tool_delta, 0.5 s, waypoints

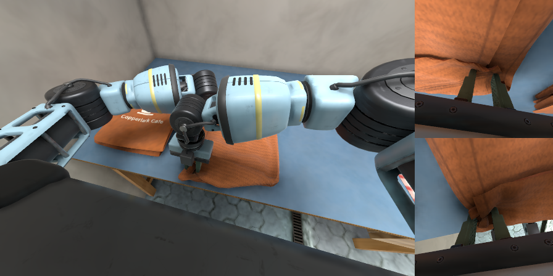R -48 421 185, -5 99 -14, 97 1 -26, 27. L 17 426 438, 11 90 43, -97 0 25, 28. Base. Head 14 54. Camera 1250, 0 81 58, 100 0 0

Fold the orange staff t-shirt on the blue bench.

R500503503500500500488 L500497504500500500489 E500499
